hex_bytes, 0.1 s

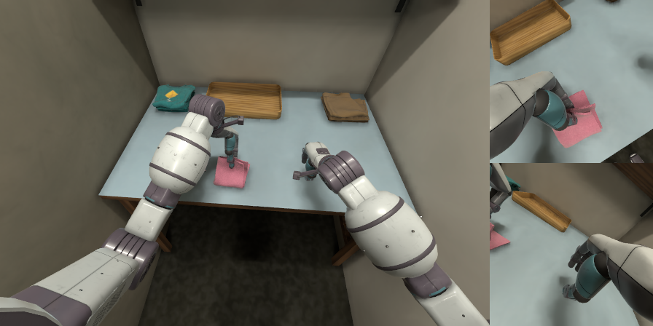R 224 626 484, 2 98 21, 8 -21 97, 45, tips 21 25 153, 30 91 154, 6 91 155. L -46 651 536, 11 89 -45, -19 -42 -89, 0, tips 19 -42 154, 25 -63 155, 7 -62 153. Base. Camera 1528, 0 78 63, 100 0 0

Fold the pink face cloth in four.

8008008008008008009DE8008008008008008008008008007F17B281A79A7FD7FCFFF800800800800800800800800800800800800
